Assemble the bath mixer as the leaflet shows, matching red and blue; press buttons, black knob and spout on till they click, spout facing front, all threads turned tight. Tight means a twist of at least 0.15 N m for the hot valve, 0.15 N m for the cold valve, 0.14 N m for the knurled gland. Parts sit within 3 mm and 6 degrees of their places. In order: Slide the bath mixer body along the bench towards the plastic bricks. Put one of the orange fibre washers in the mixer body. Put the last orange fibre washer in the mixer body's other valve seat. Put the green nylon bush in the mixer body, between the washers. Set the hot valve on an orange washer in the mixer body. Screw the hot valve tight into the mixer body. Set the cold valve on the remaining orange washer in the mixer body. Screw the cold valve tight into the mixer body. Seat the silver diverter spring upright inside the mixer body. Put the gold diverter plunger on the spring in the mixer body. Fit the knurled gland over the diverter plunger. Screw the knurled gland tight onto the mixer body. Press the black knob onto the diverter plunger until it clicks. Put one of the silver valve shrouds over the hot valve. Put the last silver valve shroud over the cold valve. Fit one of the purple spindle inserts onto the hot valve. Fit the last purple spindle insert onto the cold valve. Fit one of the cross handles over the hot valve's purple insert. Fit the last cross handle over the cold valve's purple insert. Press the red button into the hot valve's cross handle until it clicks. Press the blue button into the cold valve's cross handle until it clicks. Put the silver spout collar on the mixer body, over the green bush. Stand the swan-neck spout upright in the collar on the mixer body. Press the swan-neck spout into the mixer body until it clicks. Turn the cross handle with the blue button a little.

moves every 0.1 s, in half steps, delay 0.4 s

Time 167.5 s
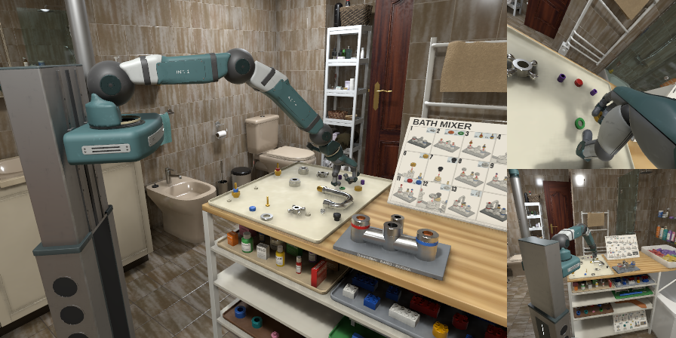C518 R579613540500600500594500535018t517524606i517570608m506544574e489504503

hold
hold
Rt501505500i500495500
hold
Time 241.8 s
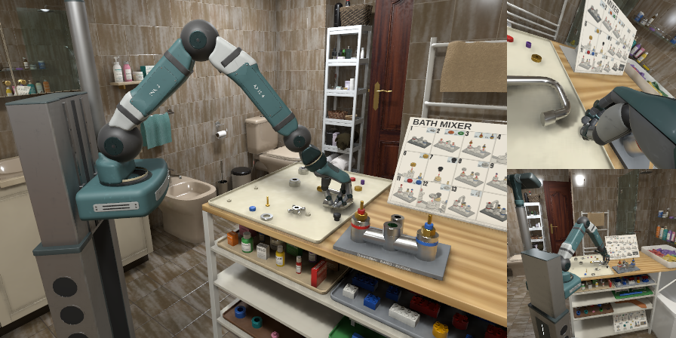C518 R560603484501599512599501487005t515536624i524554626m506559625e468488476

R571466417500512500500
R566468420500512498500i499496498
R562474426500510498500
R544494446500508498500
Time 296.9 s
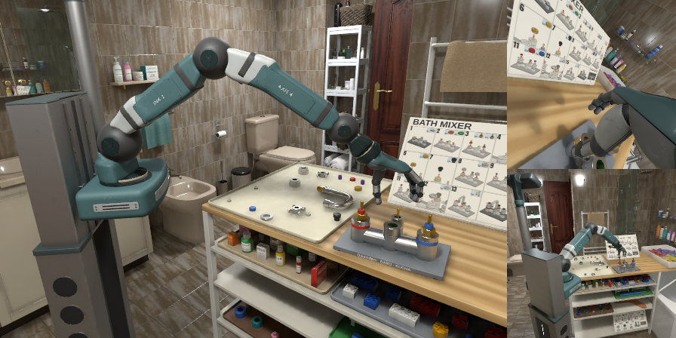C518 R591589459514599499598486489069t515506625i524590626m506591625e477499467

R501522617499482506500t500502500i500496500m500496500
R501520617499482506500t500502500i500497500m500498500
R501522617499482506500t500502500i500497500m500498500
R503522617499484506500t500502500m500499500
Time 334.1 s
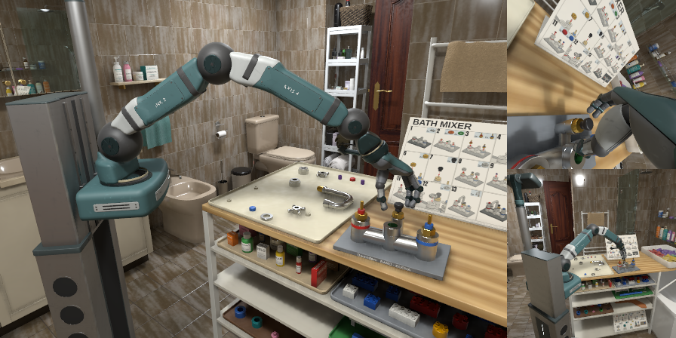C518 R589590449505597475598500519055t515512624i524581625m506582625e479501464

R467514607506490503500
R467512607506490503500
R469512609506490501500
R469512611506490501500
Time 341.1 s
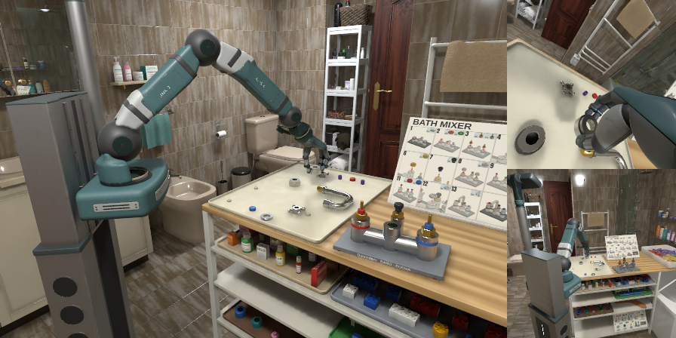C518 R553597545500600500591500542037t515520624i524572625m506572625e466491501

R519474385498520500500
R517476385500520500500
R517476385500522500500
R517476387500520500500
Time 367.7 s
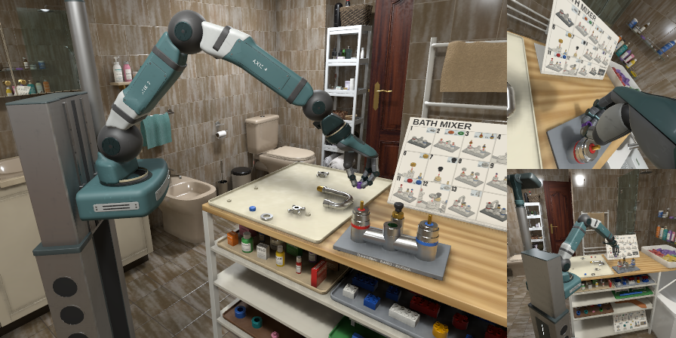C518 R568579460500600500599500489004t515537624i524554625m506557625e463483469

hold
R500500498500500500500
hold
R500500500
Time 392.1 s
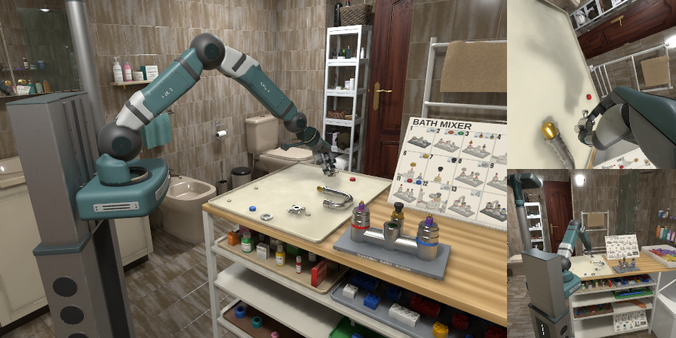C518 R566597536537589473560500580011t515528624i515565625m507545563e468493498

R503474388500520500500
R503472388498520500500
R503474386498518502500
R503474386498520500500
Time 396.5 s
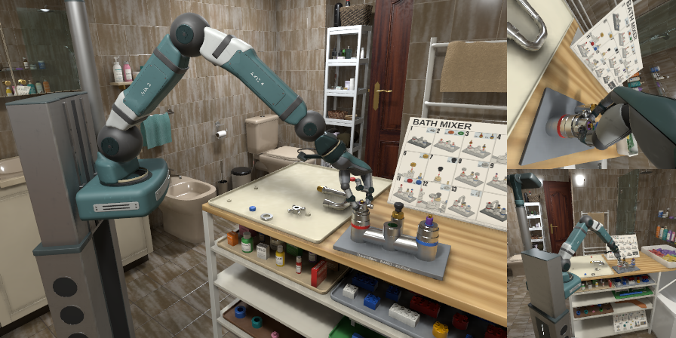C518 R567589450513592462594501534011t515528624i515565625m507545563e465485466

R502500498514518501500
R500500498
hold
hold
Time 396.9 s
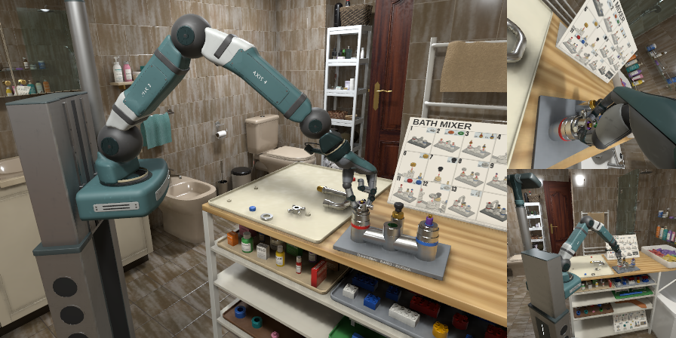C518 R567589449504597476599500516011t515528625i515565625m507545563e466486465

R500500500500500500500
hold
hold
Rt500504499i500496499
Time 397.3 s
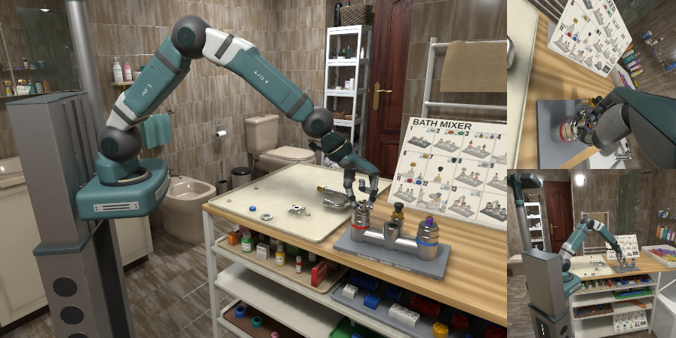C518 R567589449501598482600500508011t516528625i515565625m507545563e466486465

Rt500501500i500499500
Rt500498500i500502500
Rt500496500i500504500
Rt500493500i500506500m500499503
Rm500499506
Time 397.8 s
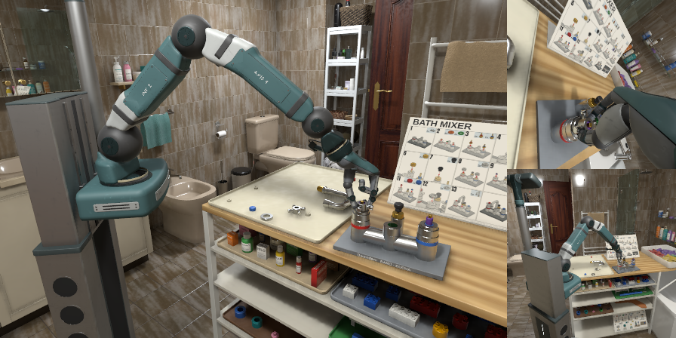C518 R567588449501598482600500508012t515528625i515565625m507545563e466486465

Rt500497500
Rm499500506
Rm499500506
hold
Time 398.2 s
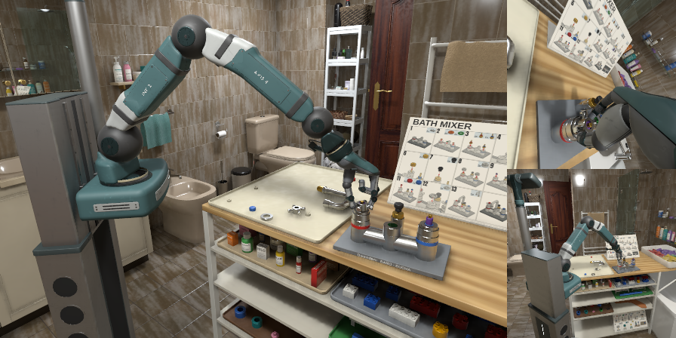C518 R567589449501598482600500508019t515523625i515570625m507544564e466486465

Ri500499500
hold
R495490506500498500500
R488476515496494500500
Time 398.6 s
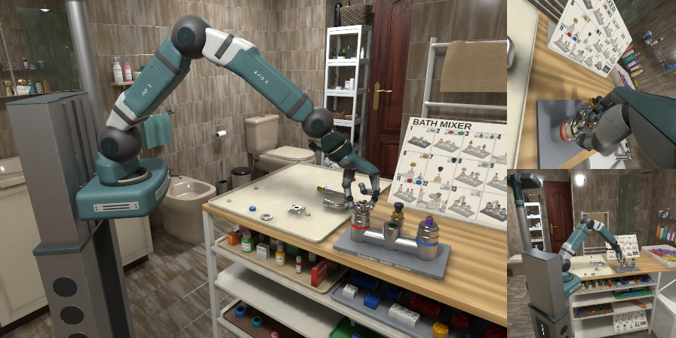C518 R567589449501598482600500508021t515521625i515573625m506543572e466486465

R475478534492486497500m500500501
R454502556488476495500
R443522571484470494500
R440530574482466494500
R442530575485466492500
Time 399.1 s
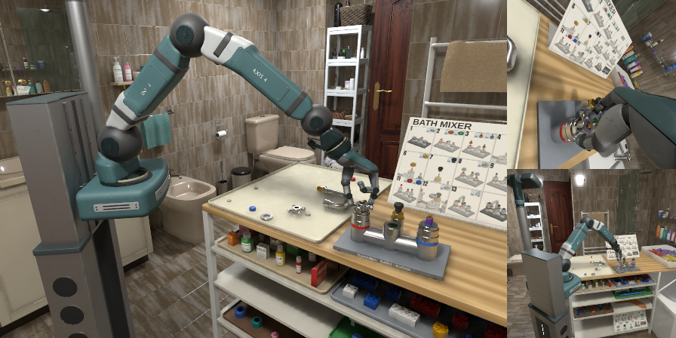C518 R566586450502598481600500510021t515521625i515572625m506543573e464485465

R442530575485468492500
R440530574485468492500
R441530573485466492500
R443530573485466492500
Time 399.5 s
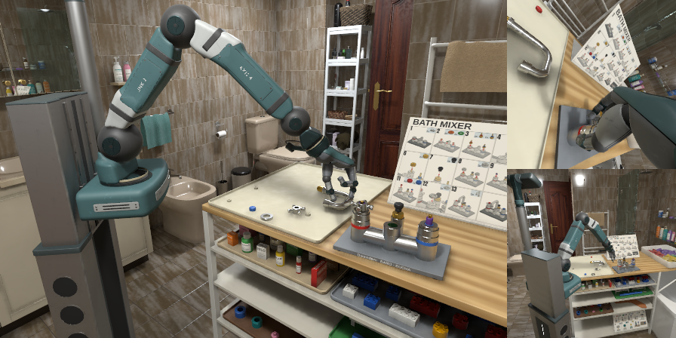C518 R556589463511595472596498529021t515521625i515572625m506543574e458479470

R445530571485468492500
R445530569487468493500
R445530567487468493500
R456530554489474493500
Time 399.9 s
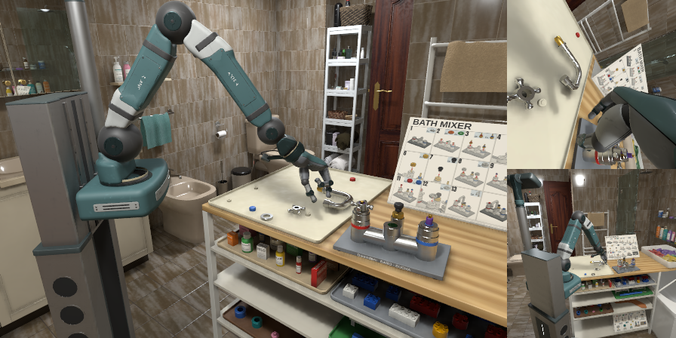C518 R544595478524590465586497552021t515521625i515572625m506543574e454477476

R474530536492484495500
R488526519498492498500
R495514508
hold
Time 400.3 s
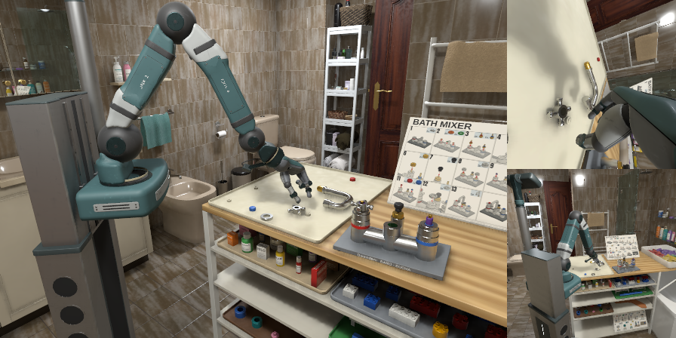C518 R534601491538585463571499570021t515521625i515572625m506543574e454477481

hold
hold
hold
hold
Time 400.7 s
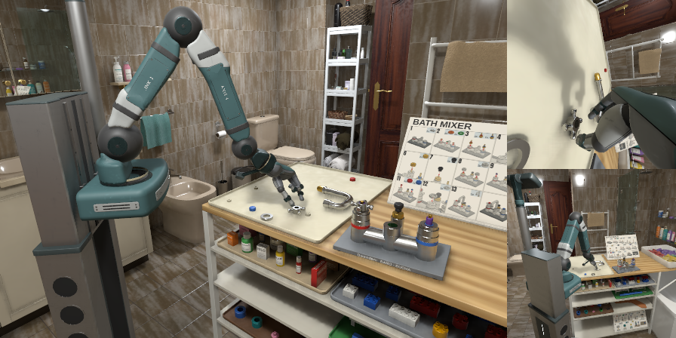C518 R530605496543582463566500576021t515521625i515572625m506543574e457479484

hold
R500506500496496498500
R500514500494494495500
R500522500497494494500
R500526500498496496500
R500528500498498498500
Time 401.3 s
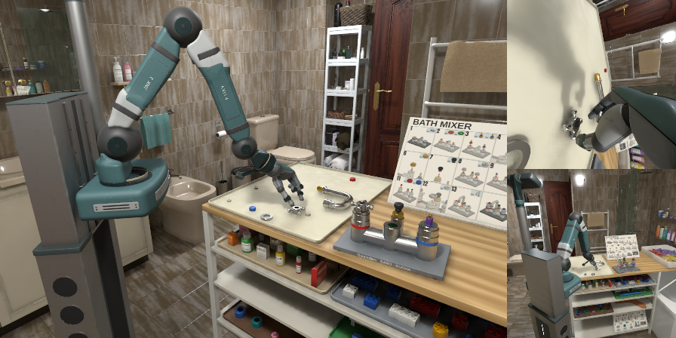C518 R530605496543582463565500576021t515521625i515572625m506543574e457479484

R502524500
R500514500
hold
hold
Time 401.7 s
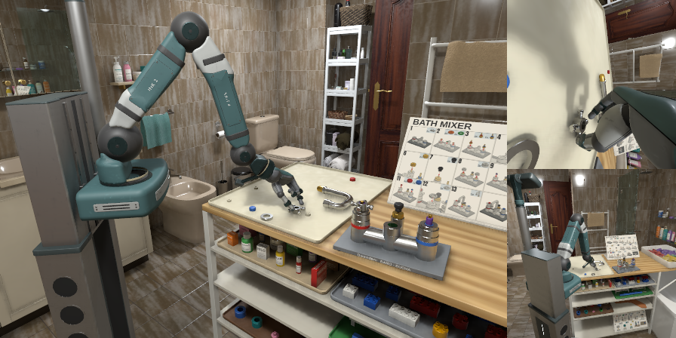C518 R530610496547580462563500578021t515521625i515572625m506543574e460482485

hold
Rt500506500i500495500
hold
Rt500506500i500495500
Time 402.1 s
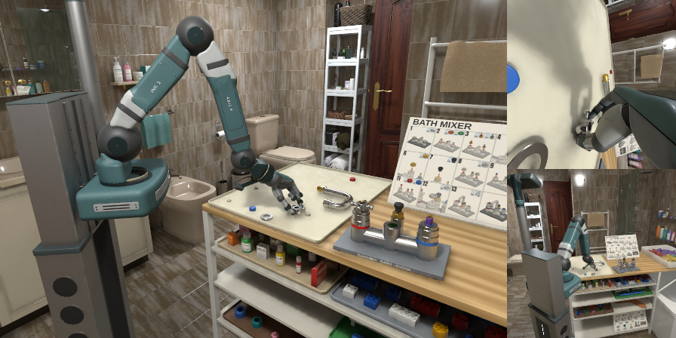C518 R530613496547580462563500578021t515521625i515572625m506543574e463484486

Rt500505500i500495500
Rt500505500i500495500
Rt500501500i500499500
Rt500504499i501496499m500500499
Rt500508497i501492497m500500497
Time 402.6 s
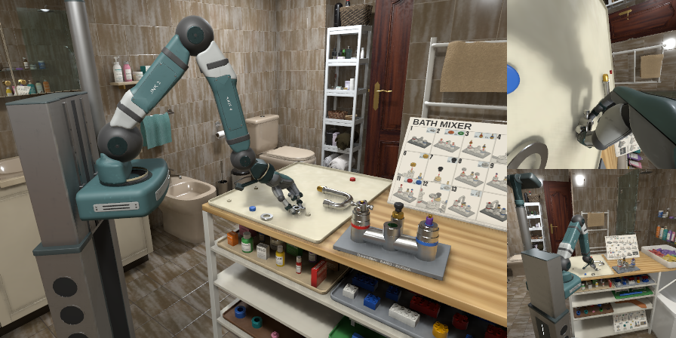C518 R530613496547580462563500578014t515527625i515568625m506543574e463484486

hold
Rt501509498i501491498m500500497
Rm500500497
Rm500500497
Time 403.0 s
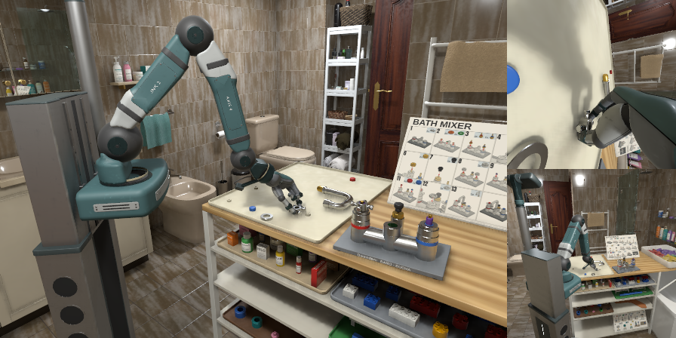C518 R530612496547580462563500578012t515528625i515567626m506543574e463484486

Rm500500497
R502496500
R507476495500502500500m500500497
R513454487500504500500
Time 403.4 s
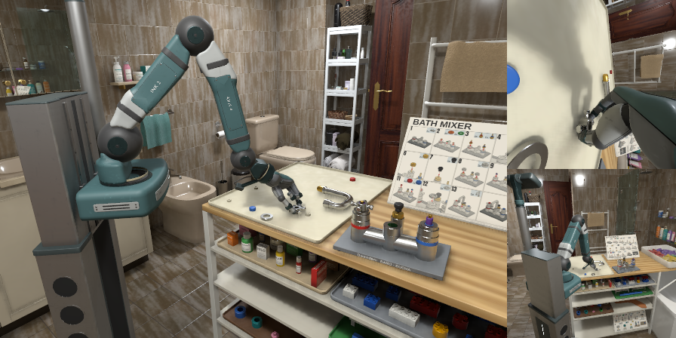C518 R530613496547580462563500578010t515529624i515565625m506543570e463484486

R531442469500508500500m500500497
R553438451500514500500
R564440438500516500500
R567442434500516500500m500501498
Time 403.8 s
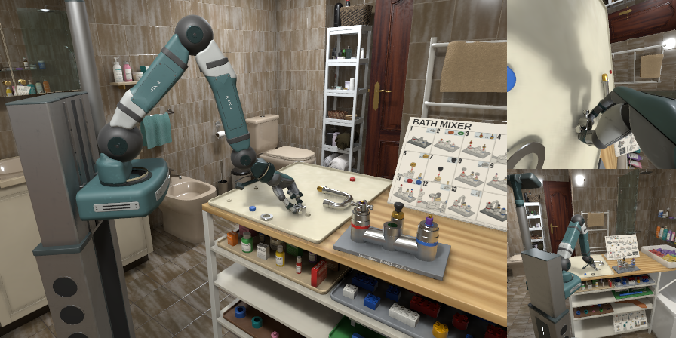C518 R531611496547580462563500578010t515529625i516565625m506544567e462483485

R567442434500516500500
R567444432500516500500
R569446430500514500500
R569450428498514498500
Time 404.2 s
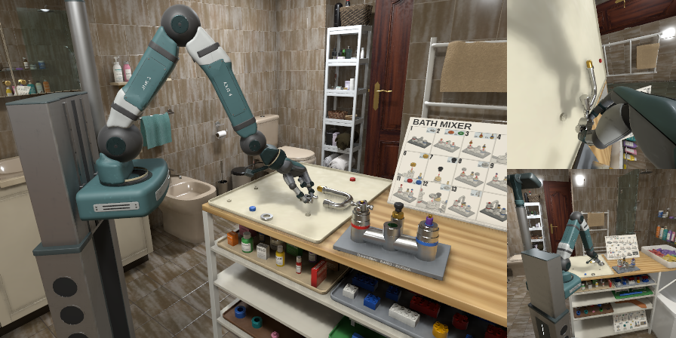C518 R540599487544580458569500572010t515529625i516565625m506544564e456478480

R571456429498514498500
R574464427500514500500
R576470425500512500500
R574476425500512500500
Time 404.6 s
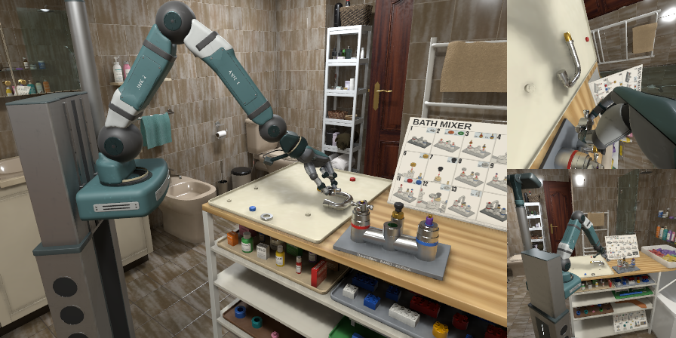C518 R554587473538580454577500564011t515529625i516565625m506545563e455477475

R576482423500512498500
R576490423498512498500
R578496423498510498500
R576500423498510498500
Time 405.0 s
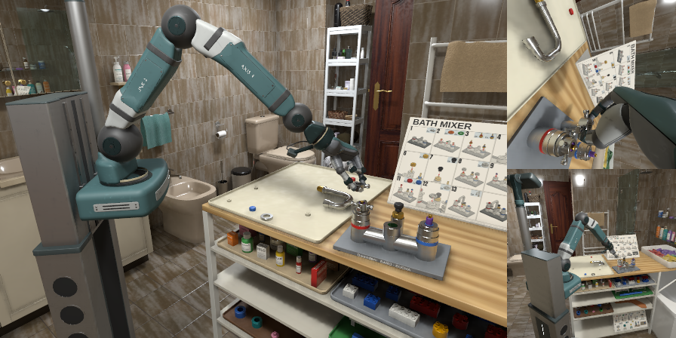C518 R569579458534580450582500557011t515529625i516565625m506545563e460481470

R574502427500510498500
R569504432500508500500
R547514454
R524522478498502498500
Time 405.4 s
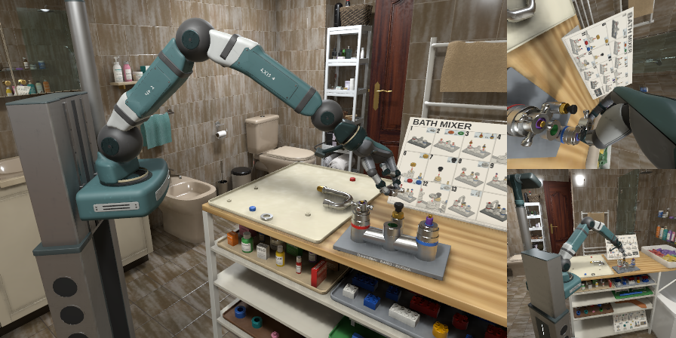C518 R584577442530580448587500550011t515529625i516565625m506545563e469489465

R507516493
hold
hold
hold
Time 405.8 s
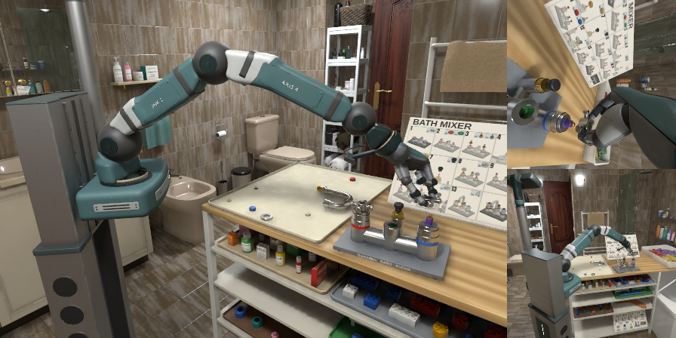C518 R598578429526580446589501545011t515529625i516565625m506545563e479502459

hold
hold
hold
R502502502502500504500
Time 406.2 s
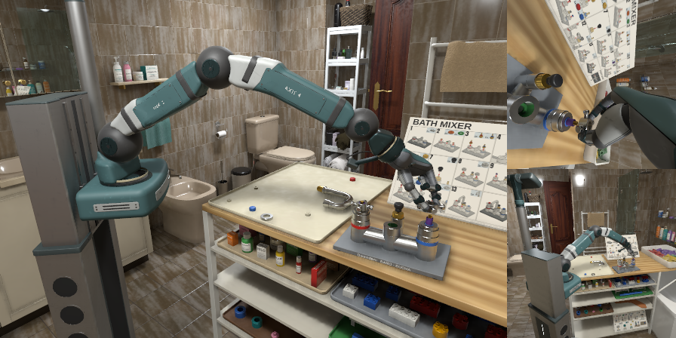C518 R598580428527580446590500545011t515529625i516565625m506545563e480504458

R502506502501500506500
R502510500501500508500
R500510500501500506500
R500512500502500504500
R500516500
R500516500
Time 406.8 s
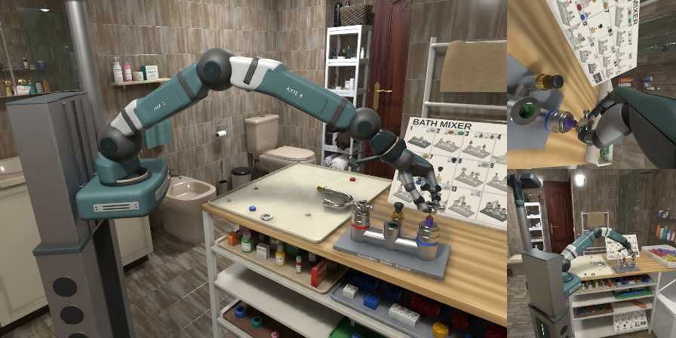C518 R599581428525581446589502545011t515529625i516565625m506545563e480505458

R500514500
R500510500
hold
hold
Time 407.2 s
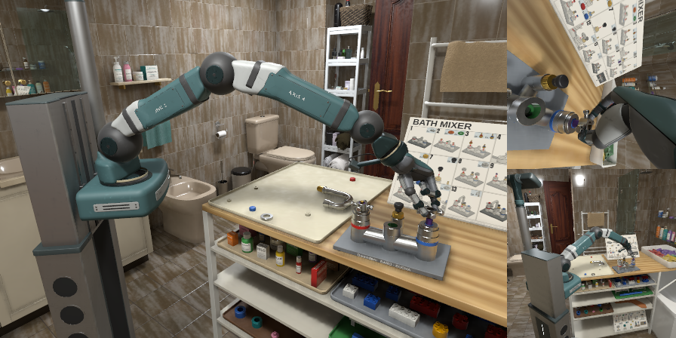C518 R599584428522582447589505545011t515529625i516565625m506545563e482507458

hold
R500504500
R500512500
R500516500
R500512500
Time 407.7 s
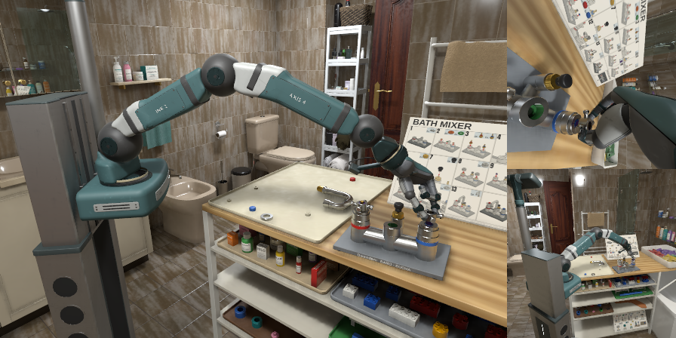C518 R599586428522582447589505545011t515529625i515565625m506545563e482508458

R500506500
hold
hold
R500500500506506499500
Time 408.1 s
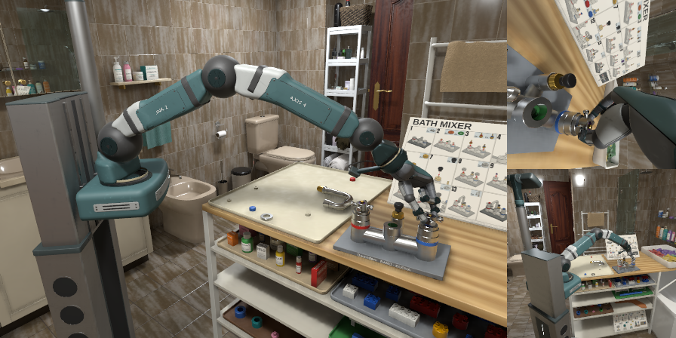C518 R599589428522582447589505545011t515529625i515565625m506545563e483509458

R502498498512512497500
R502498496520518500500
R504498496524522504500
R504498496525524507500
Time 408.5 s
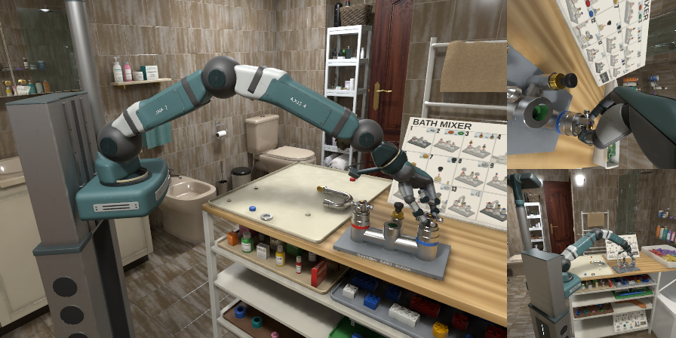C518 R599589428522582447590504544011t515529625i515565625m506545563e483509458

R502498496525526509500
R502498496525526507500
R502500496524526504500
R502500496518522504500
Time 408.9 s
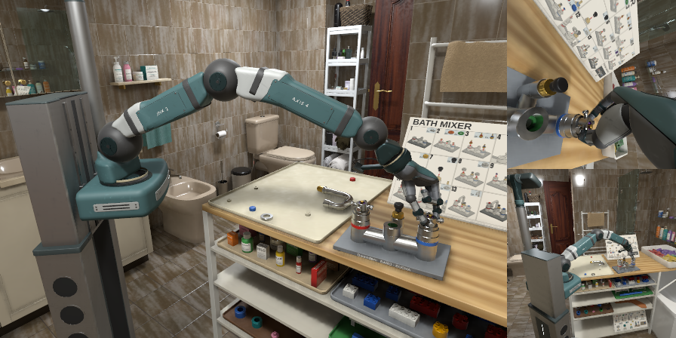C518 R599589428515589457595500531011t515529625i515565625m506545563e483511457

R502500498514516503500
R500500500508510501500
hold
hold
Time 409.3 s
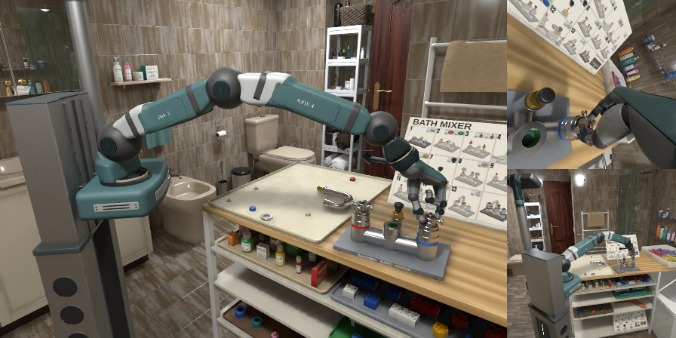C518 R599588428504596471599500513011t515529625i515565625m506545563e485515456

hold
Rt501504499i500496499
Rt500501500i500500501
Rt500498500i500502500
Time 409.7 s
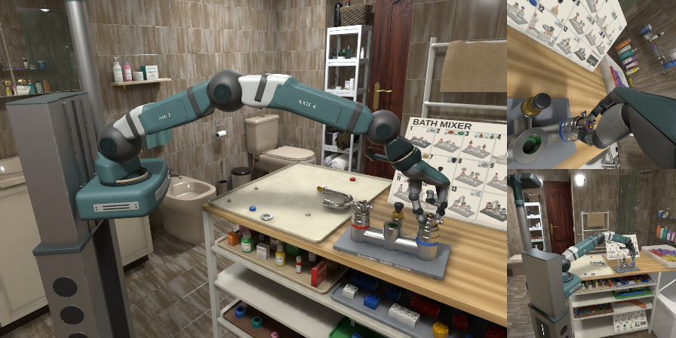C518 R599589428502597476600500507011t515529625i515565625m506545563e486517455

Rt500496500i500504500
Rt500492500i500507499m500500502
Rm500499506
Rt500496500i500503500
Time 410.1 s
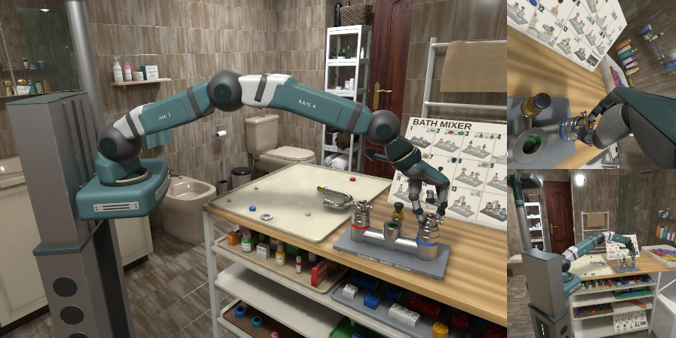C518 R599589428502597476600500507012t515528625i515567626m506545563e486517455

Rm500500506
Ri500499500m500500506
Rm500500505
Rm500500502
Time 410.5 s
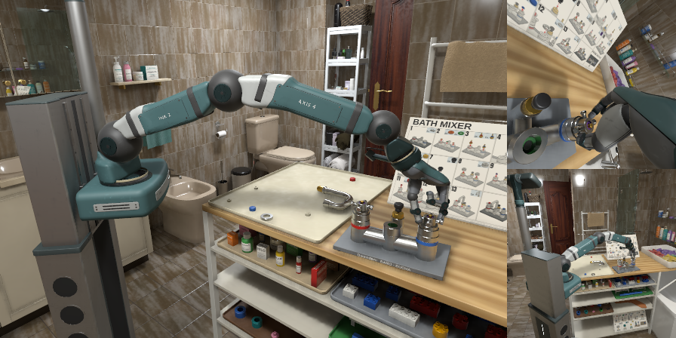C518 R599589428502597476600500507022t515521625i515573625m506544566e486517455

Rm500500502
R500486500
R500464500
R500458500
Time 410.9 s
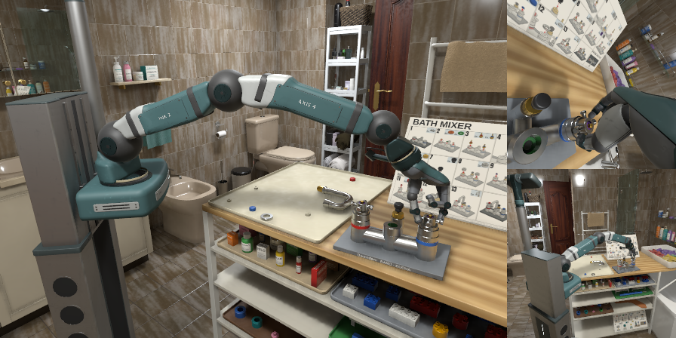C518 R599589428502597476600500507022t515521625i515573625m506543573e486517455

R500476500
hold
hold
hold
Ri500501501
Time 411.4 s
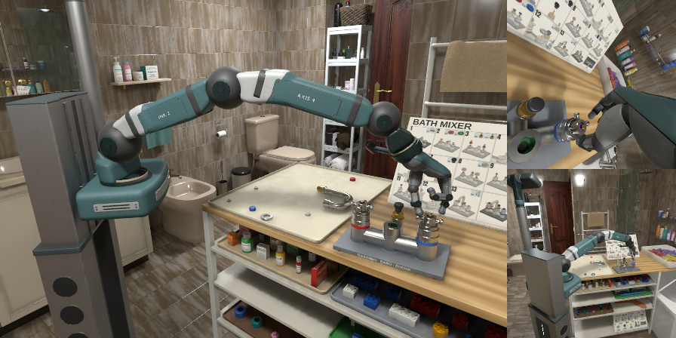C518 R599583428502597476600500507022t515521625i515573625m506543574e485515455

Rt500493501i499510502
Rt500481501i499521501
Rt500472499i500526498
Rt501474497i501523496
hold
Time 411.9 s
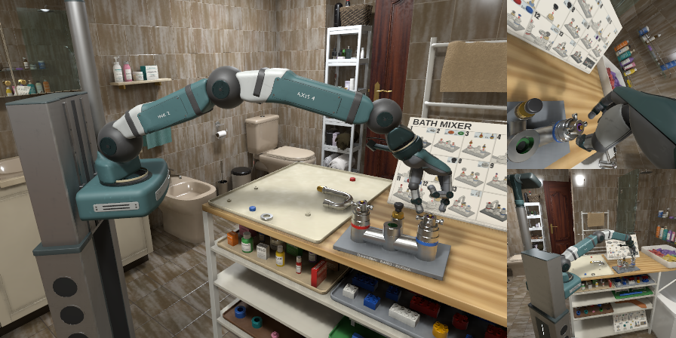C518 R599582428502597476600500507022t515521625i515573626m506543574e485515455

hold
hold
Rt500499500
hold
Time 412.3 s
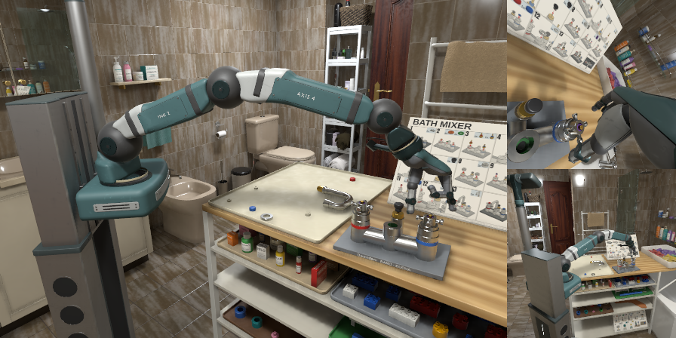C518 R599582428502597476600500507061t515495625i515600625m506543574e485515455

Rt500506502i500494502
R498502522502500500500t500516501i500481498
R497506550506500499500
R494512580508500497500t500511498i500487492
R494514598510500497500t500507493i501488484
